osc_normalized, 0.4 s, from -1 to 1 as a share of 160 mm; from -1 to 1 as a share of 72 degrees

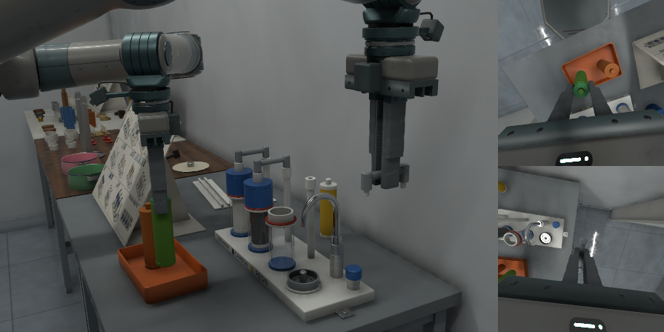R 753 -220 253, 0 0 -100, 30 -95 0, 10. L 433 12 164, 0 0 -100, -8 100 0, 36. Base. Camera 476 -868 468, 13 95 -27, 99 -15 -4

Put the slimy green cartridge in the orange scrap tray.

[0.000, 0.000, 0.000, 0.000, 0.000, 0.000, 1.00, 0.002, 0.000, -0.189, 0.000, 0.000, 0.000, 0.56, 0.000, 0.000, 0.000]
